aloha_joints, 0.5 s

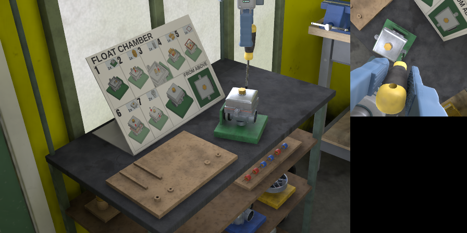R joints -4 15 80 0 85 160, 550 40 265, -1 0 -100, 40 -91 -1, 32. Torso joints 53. Base. Camera 39 1119 745, 50 -69 -52, -83 -55 -7
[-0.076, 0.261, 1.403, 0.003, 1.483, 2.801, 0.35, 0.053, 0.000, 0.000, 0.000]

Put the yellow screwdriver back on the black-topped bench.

[-0.076, 0.263, 1.367, 0.003, 1.517, 2.800, 0.00, 0.053, 0.000, 0.000, 0.000]
